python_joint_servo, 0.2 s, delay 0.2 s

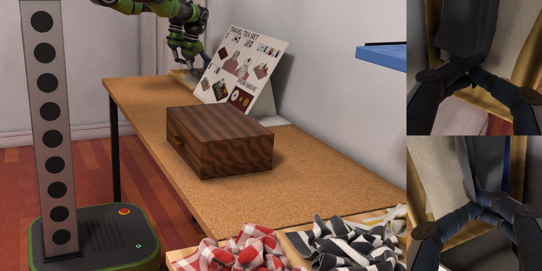R joints -42 21 57 11 -85 39, 489 126 845, 46 7 -89, 89 -1 46, 0, tips 0 -1 143, 12 9 147, -12 13 144. L joints 14 0 85 0 -98 -15, 489 299 851, 46 -6 -89, -89 -2 -46, 0, tips 0 3 140, 12 -2 147, -12 -10 142. Torso joints 781. Base. Camera -164 -1586 1263, 34 87 -35, 94 -35 3
right.servo_j([-0.731, 0.361, 0.995, 0.195, -1.483, 0.673])
right.gripper.move(0.000)
right.move_thumb(0.000, -0.001, 0.143)
right.move_index(0.012, 0.009, 0.147)
right.move_middle(-0.012, 0.013, 0.144)
left.servo_j([0.247, 0.007, 1.479, 0.006, -1.713, -0.264])
left.gripper.move(0.000)
left.move_thumb(0.000, 0.003, 0.140)
left.move_index(0.012, -0.002, 0.147)
left.move_middle(-0.012, -0.010, 0.142)
torso.move(0.781)
base.move(0.000, 0.000, 0.000)

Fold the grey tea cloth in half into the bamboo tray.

right.servo_j([-0.723, 0.365, 1.037, 0.161, -1.492, 0.673])
right.move_thumb(0.000, 0.021, 0.128)
right.move_index(0.012, -0.016, 0.134)
right.move_middle(-0.012, -0.002, 0.138)
left.servo_j([0.241, 0.036, 1.526, 0.022, -1.747, -0.260])
left.move_thumb(0.000, -0.012, 0.131)
left.move_index(0.012, 0.022, 0.134)
left.move_middle(-0.012, -0.003, 0.139)
